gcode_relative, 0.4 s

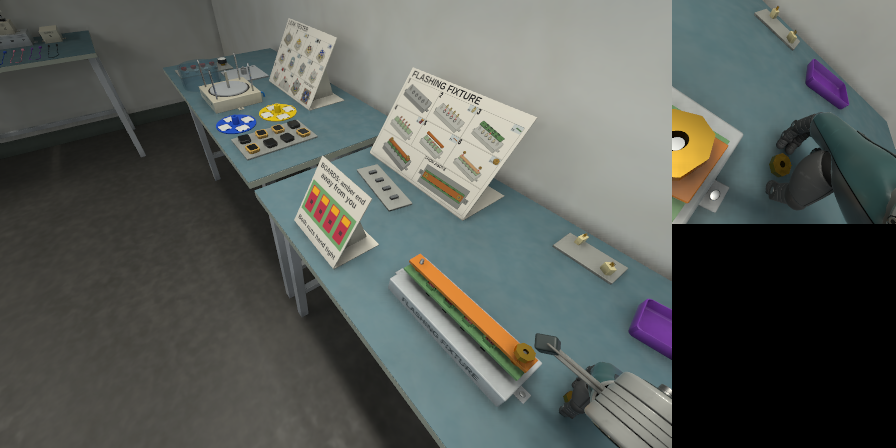R 438 -270 17, -1 -1 -100, 87 -50 0, 43, tips 15 18 125, 24 76 126, 7 77 126, -10 41 60, -22 40 54. Base. Camera 125 31 596, 63 31 -71, 44 -90 0

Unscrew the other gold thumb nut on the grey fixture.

G91 G1 X0.4 Y0.0 Z3.3 A0.0 B0.0 C0.0 S44.7
M100 (ring) 0.1 1.2 4.0
M100 (little) -0.5 0.0 1.1
